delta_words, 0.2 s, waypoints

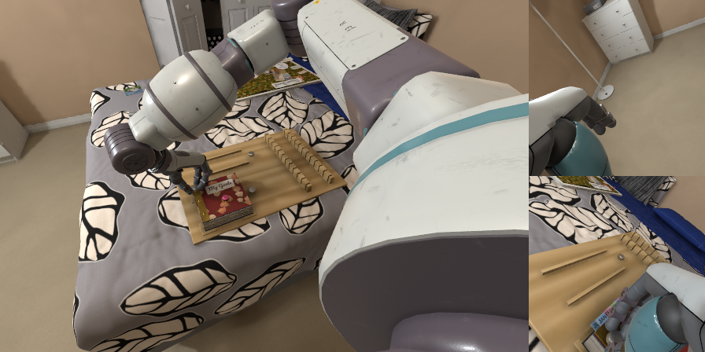R -213 528 487, 0 100 1, 69 -1 72, 13, tips 21 40 153, 34 74 154, 9 72 154. L -712 225 -61, 0 100 0, 87 0 -50, 119, tips 22 14 152, 30 -130 154, 6 -130 154. Base. Head -60 45. Camera 1298, 0 71 71, 100 0 0

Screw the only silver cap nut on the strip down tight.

R right 0 cw 1 open 1t501499500i500500500m500499499 L right 1 tipaway 0 B500499500 E501500
